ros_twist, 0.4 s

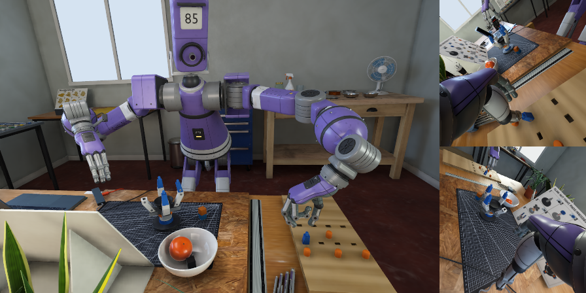R 416 -258 171, 0 -1 -100, 70 71 -1, 96, tips 15 -12 123, 21 106 124, 4 106 125, -13 107 122. L 540 367 90, 0 0 -100, 4 100 0, 29, tips 15 -25 124, 24 -69 126, 6 -69 125, -10 -40 66. Base. Camera 1081 223 479, -94 -11 -32, -11 99 -4

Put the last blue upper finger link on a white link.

right_twist: {linear: {x: 0.000, y: 0.000, z: 0.000}, angular: {x: 0.00, y: 0.00, z: 0.00}}
right_gripper: {position: 0.096}
right_thumb: {thumb_x: 0.000, thumb_y: 0.000, thumb_z: 0.000}
right_index: {index_x: 0.000, index_y: 0.000, index_z: 0.000}
right_middle: {middle_x: 0.000, middle_y: 0.000, middle_z: 0.000}
right_ring: {ring_x: 0.000, ring_y: 0.000, ring_z: 0.000}
left_twist: {linear: {x: 0.003, y: 0.034, z: -0.018}, angular: {x: -0.02, y: 0.01, z: 0.09}}
left_gripper: {position: 0.029}
left_thumb: {thumb_x: 0.000, thumb_y: 0.000, thumb_z: 0.000}
left_index: {index_x: 0.000, index_y: 0.000, index_z: 0.000}
left_middle: {middle_x: 0.000, middle_y: 0.000, middle_z: 0.000}
left_ring: {ring_x: 0.000, ring_y: 0.000, ring_z: 0.000}
cmd_vel: {linear: {x: 0.000, y: 0.000}, angular: {z: 0.000}}
